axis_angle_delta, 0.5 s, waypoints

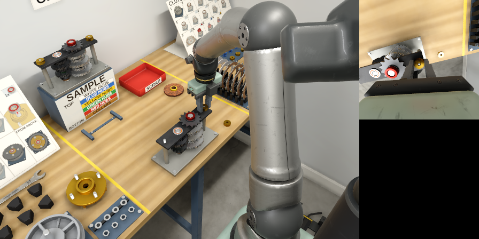R 431 -252 132, 0 0 -100, -18 -98 0, 26. Base. Camera -32 361 816, 49 -52 -70, -75 -66 -3

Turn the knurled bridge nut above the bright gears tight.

position: 0.1 0.1 0.0; rotation: 0.00 0.00 1.00 6.3; gripper: 3.8
